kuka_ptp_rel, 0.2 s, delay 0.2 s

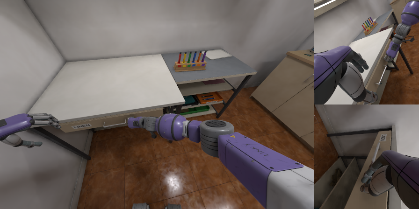R joints 75 4 -97 57 21 -7 -19, 541 150 721, 71 15 -68, -20 98 0, 3, tips 15 38 125, 21 56 126, 4 56 125, -12 56 121. L joints 73 118 -82 120 162 -26 -89, 325 401 973, 20 -14 -97, -80 55 -25, 59, tips 15 -10 124, 21 -84 125, 4 -84 125, -12 -84 122. Torso joints 450. Base. Head 0 49. Camera 155 -1 1332, 66 0 -75, 0 -100 0

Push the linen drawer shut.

R: PTP_REL {A1 0.45, A2 -0.49, A3 -0.78, A4 -0.99, A5 0.60, A6 0.65, A7 0.28}
